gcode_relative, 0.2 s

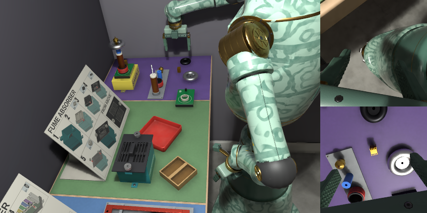R 529 -310 976, -1 0 -100, -96 -29 1, 110. L 94 208 755, 37 -21 -91, -50 -86 -1, 71. Base. Camera -147 921 1750, 44 -64 -64, -87 -47 -13

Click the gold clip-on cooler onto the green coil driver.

T1 G91 G1 X0.2 Y0.0 Z-17.6
T2 G91 G1 X0.0 Y-0.2 Z-17.2
